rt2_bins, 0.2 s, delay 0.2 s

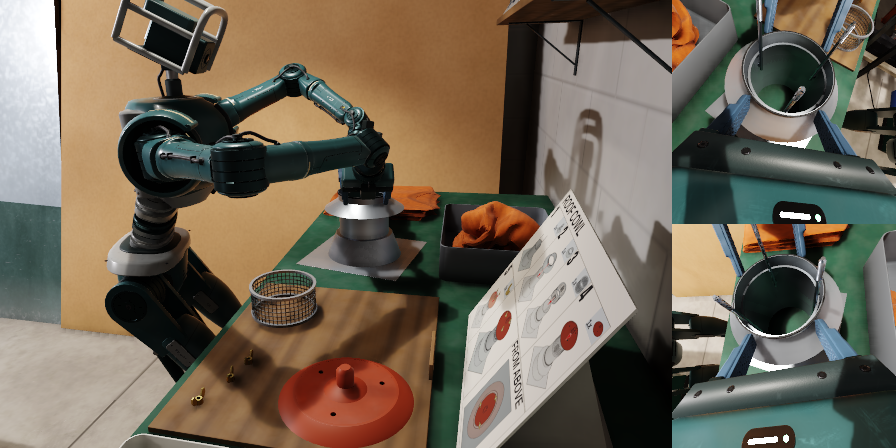R 476 -130 984, 3 70 -71, 100 -5 -1, 83. L 480 0 984, -2 -71 -71, -100 1 1, 90. Base. Camera 362 -1237 1311, 4 94 -33, 100 -5 -3

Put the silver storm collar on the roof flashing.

0 128 128 110 128 128 128 70 128 128 110 128 128 128 66 128 128 128
